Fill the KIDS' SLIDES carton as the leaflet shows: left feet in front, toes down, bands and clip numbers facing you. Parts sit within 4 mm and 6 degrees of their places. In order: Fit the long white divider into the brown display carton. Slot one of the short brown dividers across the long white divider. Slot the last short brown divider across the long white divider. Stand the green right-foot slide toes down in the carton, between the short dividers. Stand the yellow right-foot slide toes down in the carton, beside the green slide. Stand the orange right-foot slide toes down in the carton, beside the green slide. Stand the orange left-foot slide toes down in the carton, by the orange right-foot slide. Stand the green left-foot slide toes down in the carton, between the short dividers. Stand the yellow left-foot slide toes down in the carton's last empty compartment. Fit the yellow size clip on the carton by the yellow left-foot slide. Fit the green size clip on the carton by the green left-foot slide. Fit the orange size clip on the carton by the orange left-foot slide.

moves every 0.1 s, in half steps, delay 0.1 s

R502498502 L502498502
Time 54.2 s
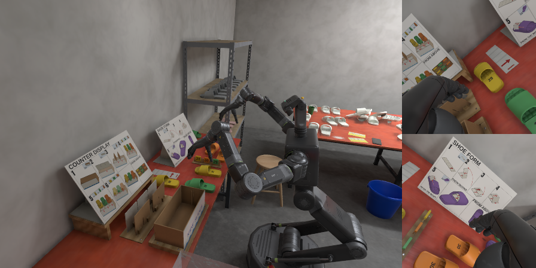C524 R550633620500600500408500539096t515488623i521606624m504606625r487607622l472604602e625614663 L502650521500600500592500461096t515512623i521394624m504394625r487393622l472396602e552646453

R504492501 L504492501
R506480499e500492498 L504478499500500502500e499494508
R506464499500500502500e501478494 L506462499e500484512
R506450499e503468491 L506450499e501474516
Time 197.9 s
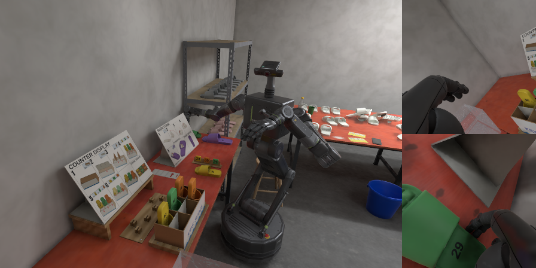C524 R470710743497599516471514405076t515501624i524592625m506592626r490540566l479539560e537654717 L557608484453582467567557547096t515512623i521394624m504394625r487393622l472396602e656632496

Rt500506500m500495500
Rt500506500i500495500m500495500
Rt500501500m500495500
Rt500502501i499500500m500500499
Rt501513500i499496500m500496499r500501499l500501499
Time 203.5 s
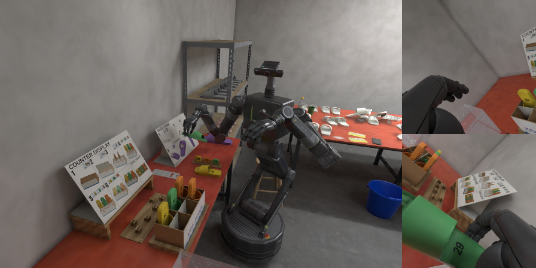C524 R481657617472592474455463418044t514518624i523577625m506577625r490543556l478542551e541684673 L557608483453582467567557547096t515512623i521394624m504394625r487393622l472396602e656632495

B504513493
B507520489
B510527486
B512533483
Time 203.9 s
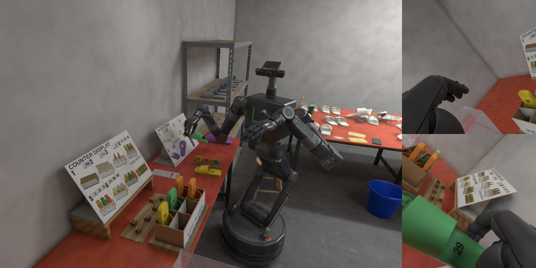C524 R484657614471592475453463420044t514518624i523577625m506577625r490543556l478542551e546684667 L556608478452582468568557545096t515512623i521394624m504394625r487393622l472396602e655632486

B513538479
Rt504527493 B515544476
B518549474
B520553472
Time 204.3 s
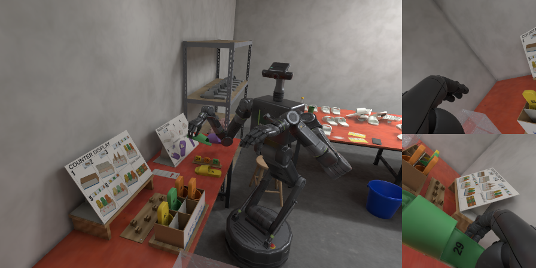C524 R491657604470592477448463423044t515518624i523577625m506577625r490543556l478542551e557684653 L553608464450582471571557540096t515512623i521394624m504394625r487393622l472396602e653632465

B521557469
B522560467
B523563466
B524565465
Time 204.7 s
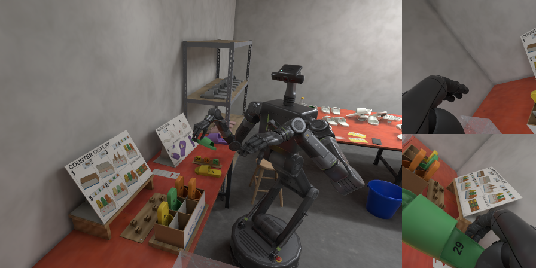C524 R500657590467592480440463429044t515518624i523577625m506577625r490543556l478542551e570684633 L548608444448582476575557533096t515512623i521394624m504394625r487393622l472396602e647632436

B525567464
B525566464
B526567463
B525566464
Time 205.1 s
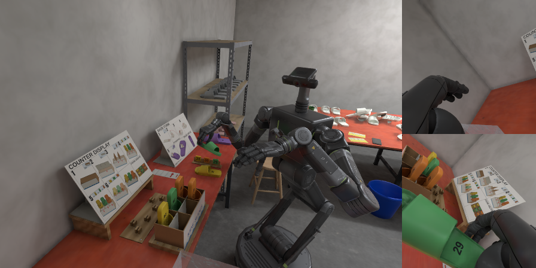C524 R508657573465592484433463436044t515518624i523577625m506577625r490543556l478542551e582684608 L539608422445582483578557525096t515512623i521394624m504394625r487393622l472396602e637632404

B524565465
B524564466
B522560467
B521556470
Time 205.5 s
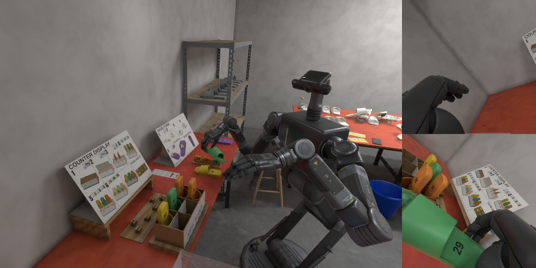C524 R514657556464592488426464443044t515518624i523577625m506577625r490543556l478542551e591684583 L529609403444582488580557517096t515512623i521394624m504394625r487393622l472396602e624632375

B519553471
Rt501527493i500486498m499487498 B518548474
B515542477
B514538480
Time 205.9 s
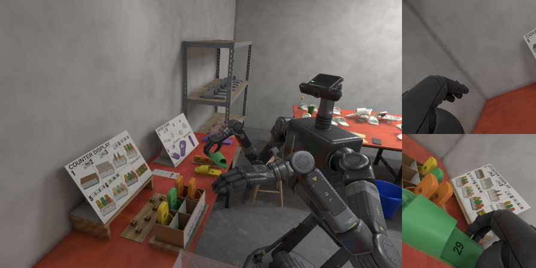C524 R517657543463592490422464449044t514519624i524577625m506577626r490543556l478542551e596684564 L520609389443582493581557510096t515512623i521394624m504394625r487393622l472396602e613632354

B511532482
B509526486
B507519490
B504512494
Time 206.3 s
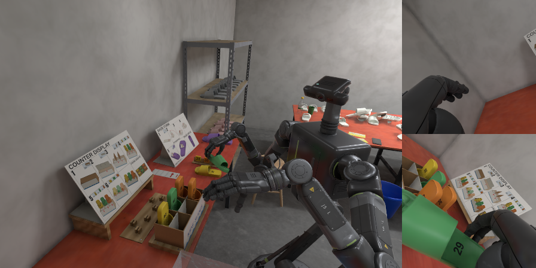C524 R518657536463592492420464453044t514519624i524577625m506577626r490543556l478542551e599684553 L514609382443582496582557506096t515512623i521394624m504394625r487393622l472396602e605632342

B502505497
hold
R503498503
hold
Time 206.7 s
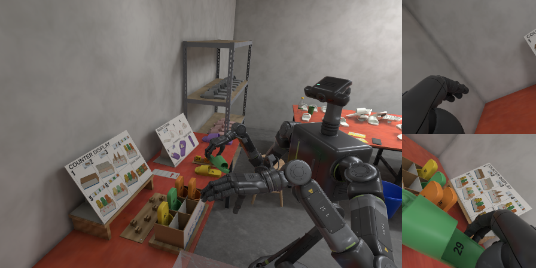C524 R518658536463592492419464453044t514519624i524577625m506577626r490543556l478542551e599684552 L514608382443582496582557506096t515512623i521394624m504394625r487393622l472396602e604632341

Rt503527492m500486496
hold
hold
hold
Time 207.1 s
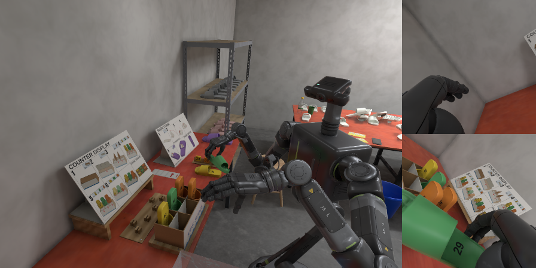C524 R518657536463592492420464453043t514519624i525577625m506577626r490543556l478542551e599684552 L514609382443582496582557506096t515512623i521394624m504394625r487393622l472396602e605632341

hold
R492496483505500498500
R483494464512498497500
R471490440520496498500t504527493i498486497
R463488423525496498500
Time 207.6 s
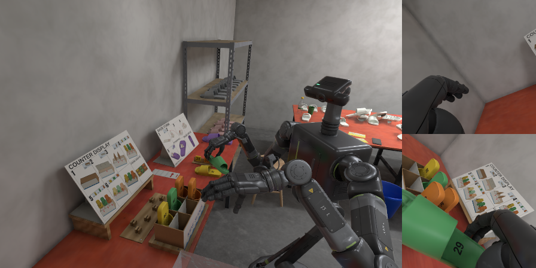C524 R516657531464593497419468450043t514519624i525577625m506577626r490543556l478542551e593682553 L514608382443582496582557506096t515512623i521394624m504394625r487393622l472396602e605632341

R457486408533498499500e415472479
R455484402538498503500e410468466
R457480397541496511500e419468456
R460480396544494519500
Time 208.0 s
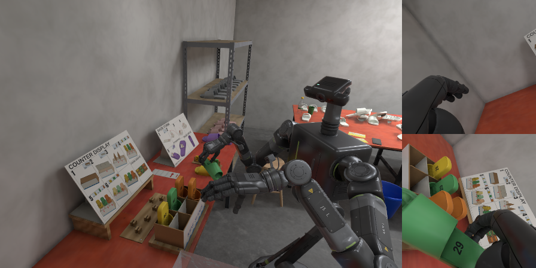C524 R507654513463591519421480443043t516519624i524577625m506577625r490543556l478542551e575675547 L513609382443582496582557506096t515512623i521394624m504394625r487393622l472396602e605632341

R460480396546492529500
R460482400545488537500
R466484407545484541500
R467486414546482546500
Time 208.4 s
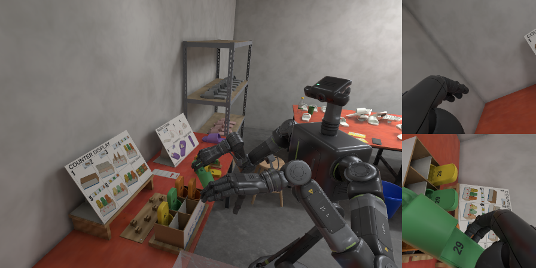C524 R497650493444571544428485432043t516519624i524577625m506577625r490543556l478542551e565670538 L513609382443582496582557506096t515512623i521394624m504394625r487393622l472396602e605632341

R470488422545480548500
R474490428543480547500
R478492434544480545500
R480494441543480542500
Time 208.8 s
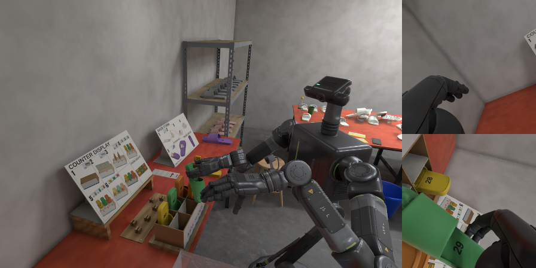C524 R490646477421532552442488419043t516519624i524577625m506577625r490543556l478542551e563668536 L513609382443582496582557506096t515512623i521394624m504394625r487393622l472396602e605632341

R484496452538480538500t501527493m499487497
R488500462532484531500
R493502475524488521500
R496502485516492513500
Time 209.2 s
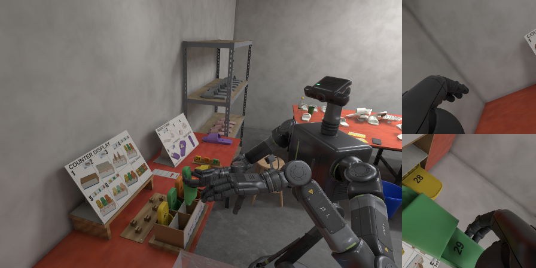C524 R486644466411498546454498411043t515519624i524577625m506577626r490543556l478542551e561667536 L513609382443582496582557506096t515512623i521394624m504394625r487393622l472396602e605632341

hold
R502500501
hold
hold
hold
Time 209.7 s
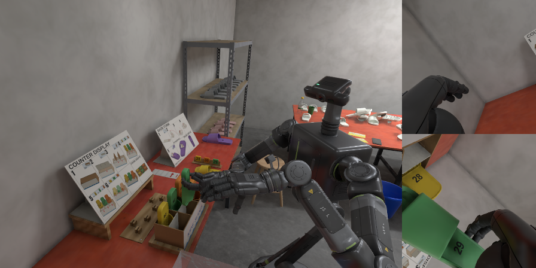C524 R486645465410492543456501410043t515519624i524577625m506577626r490543556l478542551e561667537 L513609382443582496582557506096t515512623i521394624m504394625r487393622l472396602e605632341

R501498503499500502500
Rt501527493r500497501
hold
Rr500497501
Rt502527493r500497502
